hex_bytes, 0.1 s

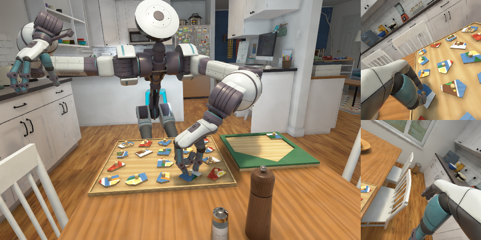R -530 95 781, 0 100 0, -29 0 -96, 119, tips 21 -14 152, 30 130 154, 6 130 155. L 18 361 604, 1 100 1, 94 -1 34, 6, tips 21 -39 153, 23 -77 155, 9 -54 93. Base. Camera 407, -1 31 95, 100 4 0

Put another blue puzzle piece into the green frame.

8008008008008008000008008008008008008008008008008047FC821800800800FFB8017E980080281A800800800800800800800
